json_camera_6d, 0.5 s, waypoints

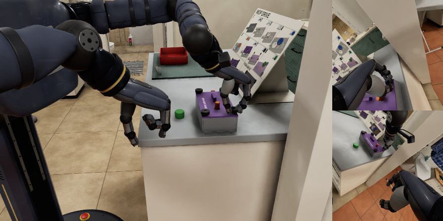R -34 49 528, 4 89 45, 90 -23 36, 27, tips 15 17 124, 15 75 125, 6 43 74, -10 41 66, -21 39 59. L 188 -7 736, 5 89 44, -95 17 -25, 14, tips 15 -32 124, 24 -59 125, 6 -63 125, -10 -41 57, -21 -41 52. Base. Camera 1286, -4 -89 -45
{"right": {"position": [-0.034, 0.049, 0.528], "rotation": [-0.428, -0.388, 0.817, 0.903, -0.227, 0.365], "gripper": 0.027, "thumb": [0.015, 0.017, 0.124], "index": [0.015, 0.075, 0.125], "middle": [0.006, 0.043, 0.074], "ring": [-0.010, 0.041, 0.066], "little": [-0.021, 0.039, 0.059]}, "left": {"position": [0.188, -0.007, 0.736], "rotation": [0.300, 0.411, -0.861, -0.953, 0.175, -0.249], "gripper": 0.014, "thumb": [0.015, -0.032, 0.124], "index": [0.024, -0.059, 0.125], "middle": [0.006, -0.063, 0.125], "ring": [-0.010, -0.041, 0.057], "little": [-0.021, -0.041, 0.052]}, "base": [0.000, 0.000, 0.000]}

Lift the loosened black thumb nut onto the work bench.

{"right": {"position": [-0.034, 0.049, 0.528], "rotation": [-0.428, -0.388, 0.816, 0.903, -0.228, 0.364], "gripper": 0.027, "thumb": [0.015, 0.018, 0.124], "index": [0.015, 0.075, 0.125], "middle": [0.006, 0.043, 0.073], "ring": [-0.010, 0.041, 0.066], "little": [-0.021, 0.038, 0.059]}, "left": {"position": [0.187, -0.011, 0.734], "rotation": [0.797, 0.247, -0.552, -0.603, 0.383, -0.700], "gripper": 0.000, "thumb": [0.018, -0.050, 0.118], "index": [0.022, -0.049, 0.122], "middle": [0.006, -0.053, 0.121], "ring": [-0.011, -0.042, 0.056], "little": [-0.021, -0.041, 0.051]}, "base": [0.000, 0.000, 0.000]}
